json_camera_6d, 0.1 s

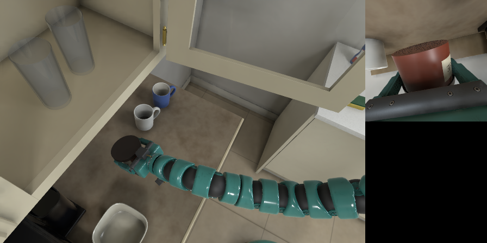R -194 105 867, -79 -22 57, -54 70 -47, 98. Camera 1822, 9 -52 -85
{"arm": {"position": [-0.194, 0.105, 0.867], "rotation": [0.294, 0.684, 0.668, -0.540, 0.695, -0.474], "gripper": 0.098}}

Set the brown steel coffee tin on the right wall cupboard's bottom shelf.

{"arm": {"position": [-0.165, 0.082, 0.832], "rotation": [0.226, 0.684, 0.693, -0.629, 0.646, -0.433], "gripper": 0.088}}
